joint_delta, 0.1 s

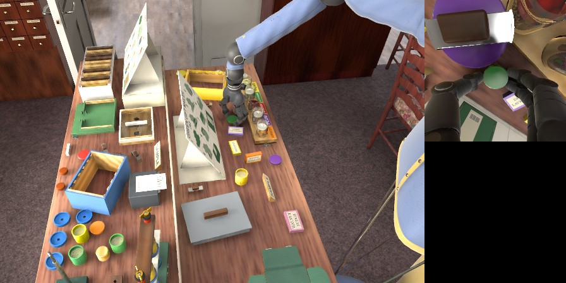R joints 83 45 -126 75 -51 5 -35, 775 -497 802, 0 0 -100, -93 37 0, 46, tips 0 -35 177, 15 34 178, -15 33 178. Torso joints 884. Base. Camera 380 728 1956, 26 -65 -72, -93 -38 0

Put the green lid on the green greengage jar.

R499499500498500502499485t500506498i500496499m500497500 B500500500
